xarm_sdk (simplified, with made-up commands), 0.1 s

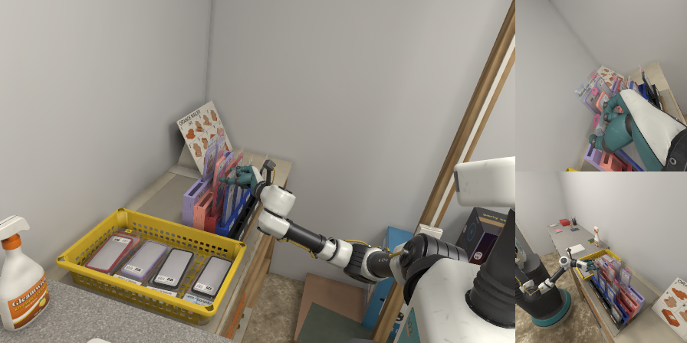R 551 -517 1133, 97 -5 -22, -3 -100 7, 41, tips 14 17 125, 21 42 63, 4 104 126, -10 38 59, -21 38 54. Base. Camera 283 418 1650, 16 -88 -45, -96 -25 13
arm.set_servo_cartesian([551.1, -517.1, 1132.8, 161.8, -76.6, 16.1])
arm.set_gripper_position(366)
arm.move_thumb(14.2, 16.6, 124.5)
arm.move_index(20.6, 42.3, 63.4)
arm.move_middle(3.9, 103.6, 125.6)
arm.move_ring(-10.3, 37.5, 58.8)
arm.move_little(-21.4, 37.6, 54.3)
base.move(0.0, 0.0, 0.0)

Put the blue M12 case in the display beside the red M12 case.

arm.set_servo_cartesian([551.1, -520.5, 1127.5, 164.4, -76.5, 13.5])
arm.set_gripper_position(236)
arm.move_thumb(13.9, 25.6, 124.5)
arm.move_index(20.7, 41.9, 63.7)
arm.move_middle(4.5, 94.0, 126.9)
arm.move_ring(-10.2, 37.8, 59.1)
arm.move_little(-20.6, 37.4, 54.4)
base.move(0.1, 0.0, 0.0)
